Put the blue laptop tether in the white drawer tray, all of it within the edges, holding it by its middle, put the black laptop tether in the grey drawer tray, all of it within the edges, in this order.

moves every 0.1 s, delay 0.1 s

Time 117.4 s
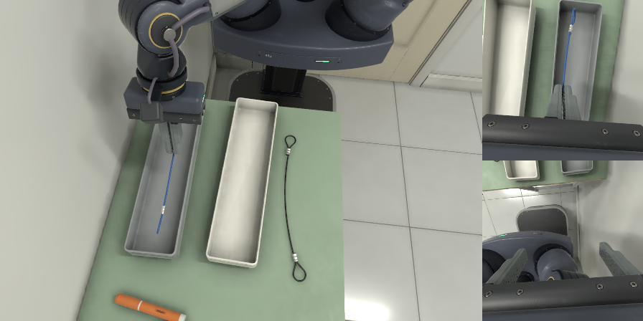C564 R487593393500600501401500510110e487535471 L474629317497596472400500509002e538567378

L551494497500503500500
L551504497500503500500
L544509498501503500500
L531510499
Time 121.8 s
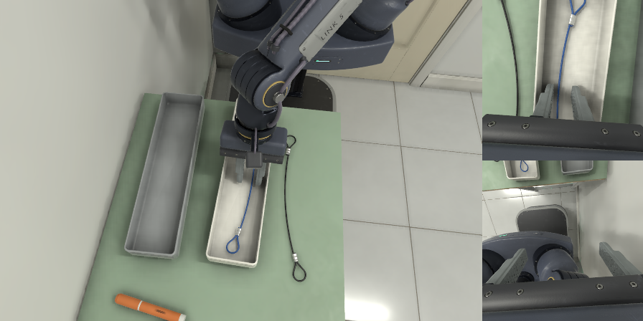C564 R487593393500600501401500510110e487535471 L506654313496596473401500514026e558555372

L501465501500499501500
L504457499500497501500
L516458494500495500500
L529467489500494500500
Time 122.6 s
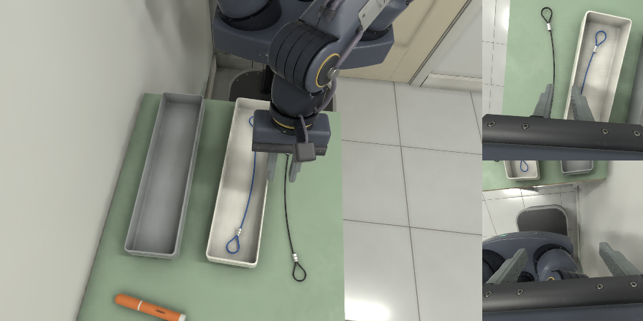C564 R487593393500600501401500510110e487535471 L520636306498596473400500504026e569548375

L508507498500497499500
L503502500
hold
hold
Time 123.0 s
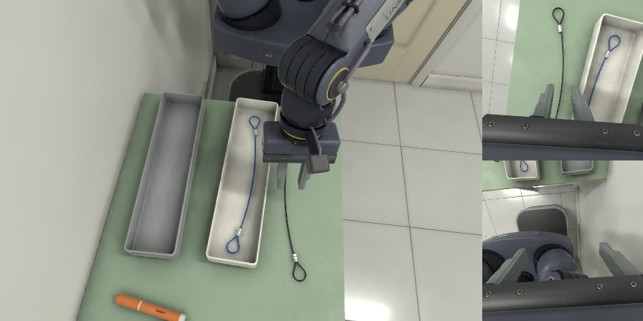C564 R487593393500600501401500510110e487535471 L524638304500596473400500501026e570548374

L500508500
L500518498
L501527496
L501530496
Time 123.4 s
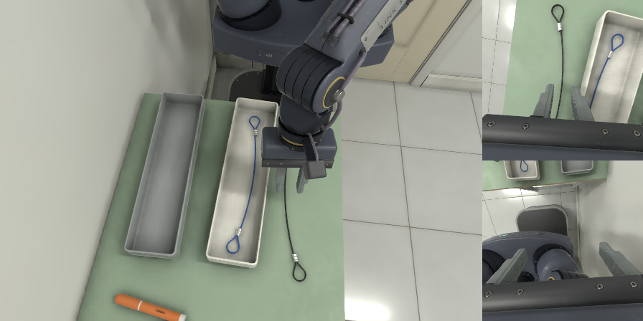C564 R487593393500600501401500510110e487535471 L523643304500596473400500501026e569550373

L501527497
L500521498
L500515499
L501511499
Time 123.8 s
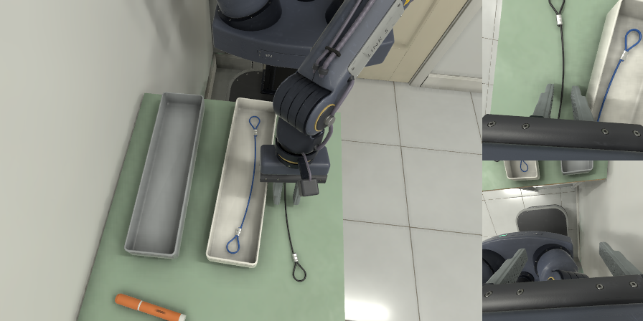C564 R487593393500600500401500510110e487535471 L523654302500596473400501501026e566555369

L501506500
hold
hold
L501501501500500500496
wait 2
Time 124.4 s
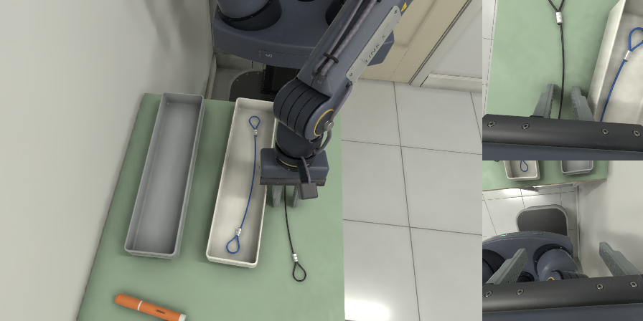C564 R487594393500600501401500510110e487535471 L523656302500596472400500501026e565556368

hold
L501501500500500500496
hold
L502501500500500500496
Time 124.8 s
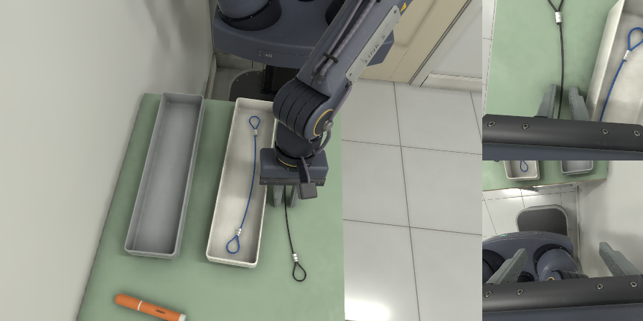C564 R487593393500600501401500510110e487535471 L523656302500596473400500501019e565556368

hold
L501501501500500500496
hold
L500501501500500500497
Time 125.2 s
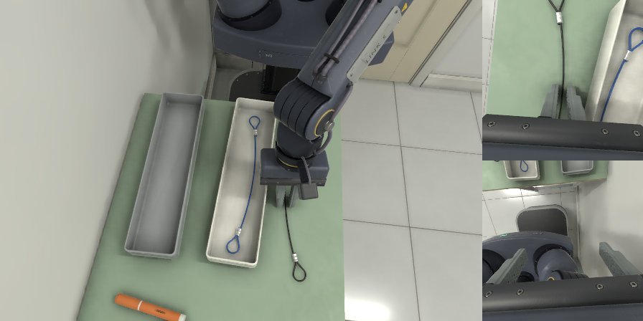C564 R487593393500600501401500510110e487535471 L523656302500596473400500501013e565556368

hold
L500501500500500500497
hold
L501501501499500500497
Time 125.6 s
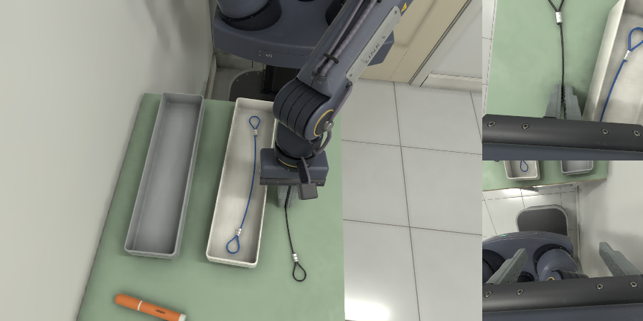C564 R487593393500600501401500510110e487535471 L523656302500596473400500501004e565556368

hold
L502496501500500500500
L502488501
L500474500
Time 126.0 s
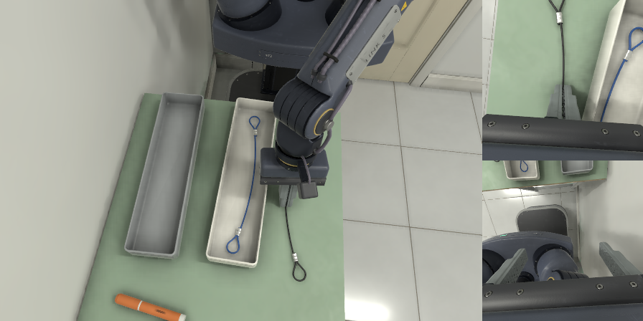C564 R487594393500600501401500510110e487535471 L524655302500596473400500501002e565555368

L499460501500500500506
L499451501
L499446501500501501500
L489449503
